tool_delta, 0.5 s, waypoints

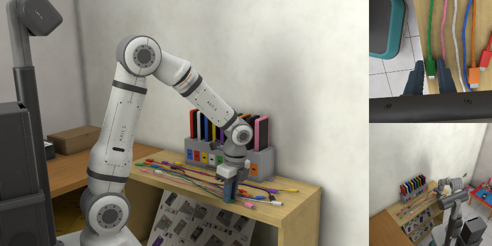R 123 517 1115, -11 99 13, 69 -2 72, 19. Camera 532, -1 24 97, 100 4 0

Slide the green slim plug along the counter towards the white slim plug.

R499500506501500500482
